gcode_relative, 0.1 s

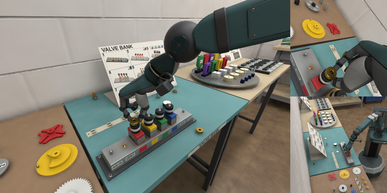R 567 -374 118, -1 -1 -100, 80 -60 0, 3, tips 10 34 123, 20 60 124, 7 45 74. Base. Camera 600 -55 360, -17 -86 -47, -98 21 -2

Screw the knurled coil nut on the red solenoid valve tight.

G91 G1 X0.0 Y0.0 Z0.0 A0.0 B0.0 C0.0 S17.6
